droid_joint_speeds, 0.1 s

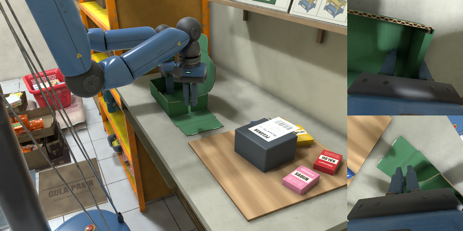R joints -2 3 104 0 -107 -42, 449 -200 962, 0 0 -100, -69 72 0, 13. L joints -17 16 73 1 -89 8, 514 79 885, 0 -1 -100, 16 99 -1, 40. Torso joints 822. Base. Camera -18 -949 1401, 41 77 -48, 86 -50 -6

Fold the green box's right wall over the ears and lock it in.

[0.26, -0.03, -0.04, 0.01, 0.09, 0.89, 0.99, 0.00, 0.00, 0.01, 0.00, -0.01, 0.00, 0.57, 0.000, 0.000, 0.000, 0.00]
